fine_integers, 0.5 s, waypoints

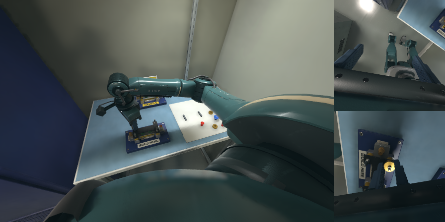R 432 -94 76, 0 -1 -100, 99 14 -1, 22. L 301 217 336, 0 0 -100, 0 -100 0, 110. Base. Head -34 46. Camera 96 -46 478, 58 -40 -71, -57 -82 0
43178,-9401,7599,20646,23678,-116,2225,30058,21658,33646,31411,23,8,11000,0,0,0,-6007,7949

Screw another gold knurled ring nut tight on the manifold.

43069,-9390,7947,20710,23647,-135,3329,30032,21671,33651,31410,22,13,11000,-5,1,0,-5987,7937
